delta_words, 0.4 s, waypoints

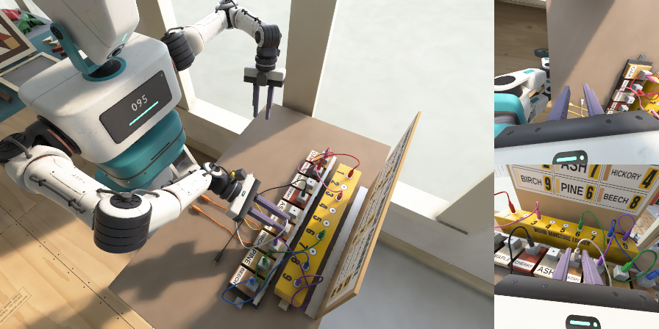R 75 715 314, 81 48 -34, -39 0 -92, 27. L 25 639 699, -8 97 -25, 95 0 -30, 33. Base. Camera 788, -3 80 60, 100 4 0

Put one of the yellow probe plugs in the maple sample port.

R left 48 up 54 away 13 tipaway 1 cw 3 tipleft 2 L left 27 down 15 near 36 tipnear 2 cw 23 tipleft 1
